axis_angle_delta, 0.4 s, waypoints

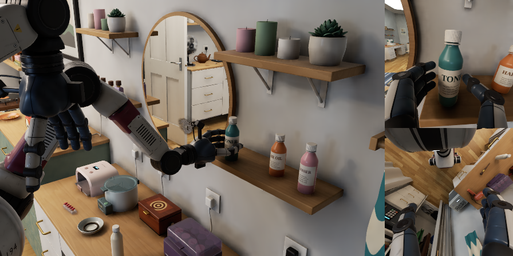R 315 47 235, 0 0 -100, 0 100 0, 126, tips 0 -75 145, 23 74 147, 0 74 147, -23 74 147. L 605 577 58, 76 64 0, 64 -76 0, 53, tips 0 36 145, 23 -34 147, 0 -34 147, -23 -34 147. Camera 596 -452 487, -10 93 -35, 99 11 0

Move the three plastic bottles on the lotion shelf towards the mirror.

right position: 0.0 0.0 0.0
left position: -0.5 -0.5 0.0; gripper: 5.5; thumb: 0.0 0.2 0.0; index: 0.0 -0.1 0.0; middle: 0.0 -0.1 0.0; ring: 0.0 -0.1 0.0
